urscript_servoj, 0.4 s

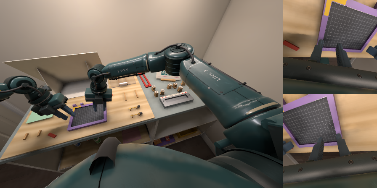R joints 93 2 -105 76 -75 64 -108, 453 106 931, -6 25 -97, -4 -97 -25, 32. L joints 101 57 -114 99 -71 68 -143, 451 255 931, -7 -26 -96, 4 -97 26, 32. Torso joints 412. Base. Camera 107 -22 1342, 68 -20 -71, -28 -96 0
servoj([1.6265, 0.0356, -1.8298, 1.3281, -1.3023, 1.1105, -1.8851]) # right
rq_move(182) # right
servoj([1.7553, 0.9975, -1.9927, 1.7267, -1.2446, 1.1893, -2.4933]) # left
rq_move(180) # left
set_torso([0.412])
set_base([0.000, 0.000, 0.0000])

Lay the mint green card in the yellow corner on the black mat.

servoj([1.6374, 0.0389, -1.8218, 1.3330, -1.2952, 1.1209, -1.8842]) # right
servoj([1.7774, 0.9998, -2.0008, 1.7281, -1.2310, 1.2009, -2.4961]) # left
set_base([0.000, 0.000, 0.0003])
